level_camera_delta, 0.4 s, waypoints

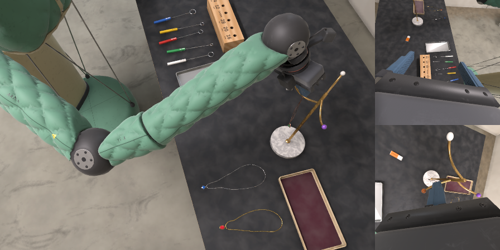R 267 638 365, 46 89 -8, 56 -35 -75, 0. L 53 522 893, 2 66 -75, -100 5 1, 110. Camera 940, -4 92 40, 100 5 0

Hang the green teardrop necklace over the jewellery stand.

R500500500500500500510 L500500500500500500500
